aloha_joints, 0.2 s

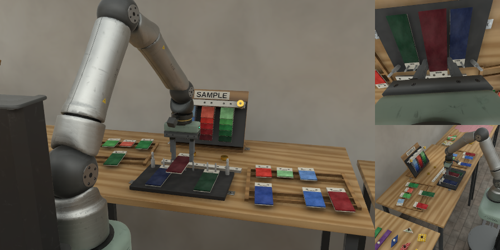R joints 9 28 -6 109 4 44 -17, 514 -110 76, 0 0 -100, -1 100 0, 50. Torso joints 511. Base. Camera -618 -448 533, 92 26 -28, 27 -96 -1
[0.151, 0.480, -0.098, 1.894, 0.071, 0.769, -0.301, 0.45, 0.511, 0.000, 0.000, 0.000]

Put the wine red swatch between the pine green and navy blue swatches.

[0.172, 0.477, -0.101, 1.907, 0.070, 0.760, -0.325, 0.42, 0.511, 0.000, 0.000, 0.000]
